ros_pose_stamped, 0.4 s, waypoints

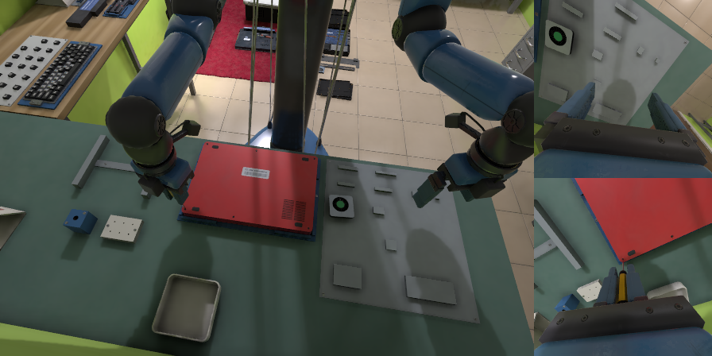R 549 -206 100, 0 0 -100, 26 97 0, 18. L 479 339 136, 0 0 -100, -30 95 0, 94. Base. Camera 794 19 633, -51 -7 -86, -16 99 2
right_pose: {position: {x: 0.5486, y: -0.2055, z: 0.1003}, orientation: {x: -0.131, y: -0.991, z: -0.002, w: 0.001}}
right_gripper: {position: 0.0176}
left_pose: {position: {x: 0.4791, y: 0.3391, z: 0.1357}, orientation: {x: -0.151, y: 0.989, z: 0.000, w: 0.001}}
left_gripper: {position: 0.0940}
base: {forward: 0.0000, left: 0.0000, turn_left: 0.000}

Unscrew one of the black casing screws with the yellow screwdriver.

right_pose: {position: {x: 0.5482, y: -0.2059, z: 0.0980}, orientation: {x: 0.312, y: -0.950, z: -0.002, w: 0.001}}
right_gripper: {position: 0.0000}
left_pose: {position: {x: 0.4797, y: 0.3390, z: 0.1354}, orientation: {x: -0.151, y: 0.989, z: 0.000, w: 0.001}}
base: {forward: 0.0001, left: -0.0002, turn_left: 0.000}
